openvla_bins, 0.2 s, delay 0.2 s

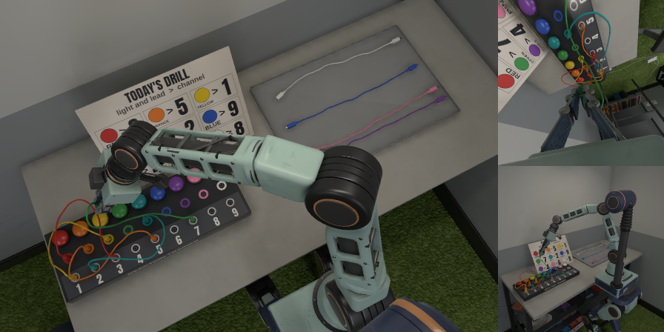R -325 83 925, -49 42 77, 25 91 -33, 11. Base. Camera 1178, -1 -35 -94

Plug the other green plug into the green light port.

127 138 154 128 128 128 0 128 128 128
